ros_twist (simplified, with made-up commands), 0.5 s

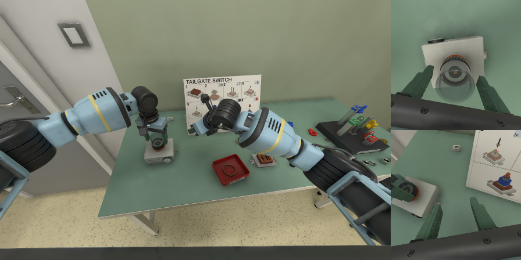R 588 -5 160, 51 42 -75, 64 -77 0, 50. L 569 172 107, -1 0 -100, 24 97 0, 78. Base. Camera 172 0 563, 71 0 -71, -1 -100 0

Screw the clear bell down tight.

right_twist: {linear: {x: 0.000, y: 0.000, z: 0.000}, angular: {x: 0.00, y: 0.00, z: 0.00}}
right_gripper: {position: 0.050}
left_twist: {linear: {x: -0.039, y: 0.070, z: 0.117}, angular: {x: 0.00, y: 0.00, z: 0.00}}
left_gripper: {position: 0.090}
cmd_vel: {linear: {x: 0.000, y: 0.000}, angular: {z: 0.000}}
